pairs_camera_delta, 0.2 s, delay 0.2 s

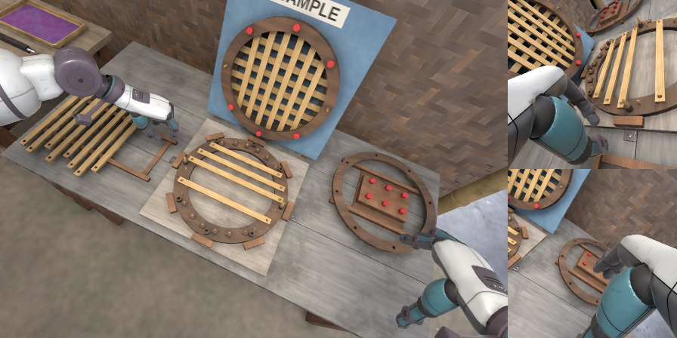R 278 195 457, -14 46 87, 37 -80 48, 119, tips 21 -14 152, 30 130 154, 6 130 155. L -264 -104 738, -5 44 90, -98 14 -12, 5, tips 29 -40 154, 30 -81 155, 7 -50 80. Base. Camera 729, 13 -47 -87

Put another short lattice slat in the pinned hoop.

R: position x=+0 y=+0 z=+0 thumb thumb_x=+0 thumb_y=+0 thumb_z=+0 index index_x=+0 index_y=+0 index_z=+0 | L: position x=-87 y=-16 z=-2 rotation rx=-3.0 ry=+7.9 rz=+15.5 grip=-1 thumb thumb_x=+0 thumb_y=+0 thumb_z=+0 middle middle_x=+0 middle_y=+0 middle_z=+0 | base forward=+0 left=+0 turn_left=+0.0
